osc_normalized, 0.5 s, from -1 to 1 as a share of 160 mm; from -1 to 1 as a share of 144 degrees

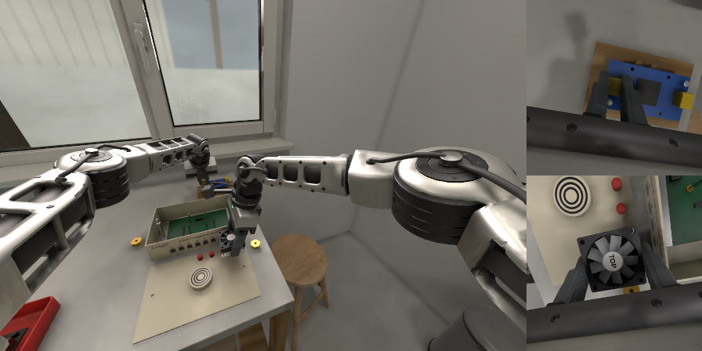R 422 175 60, -17 25 -95, 84 55 -1, 59. L 679 409 60, 37 25 -89, 56 -83 0, 15. Base. Camera 129 22 427, 85 21 -48, 24 -97 0

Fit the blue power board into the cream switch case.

[0.000, 0.000, 0.000, 0.000, 0.000, 0.000, 0.15, -0.435, -0.096, 0.286, 0.000, 0.000, 0.000, 1.00, 0.000, 0.000, 0.000]
